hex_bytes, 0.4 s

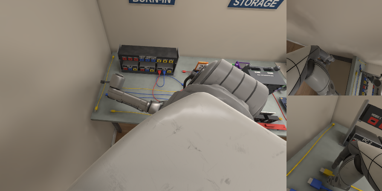R -201 728 534, -24 97 2, 8 0 100, 11, tips 15 31 134, 17 69 135, 7 47 80, -11 44 71. L -268 701 -127, 40 -15 90, 56 -74 -38, 104, tips 9 10 133, 25 -112 135, 6 -113 135, -11 -113 131. Base. Head -47 59. Camera 751, 0 85 52, 100 0 0

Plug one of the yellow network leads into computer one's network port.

7FD7FA88D8068117FEE51800800800800800800800800800800800800800800800800800800000800800800800800800800800800800800800800800800800800
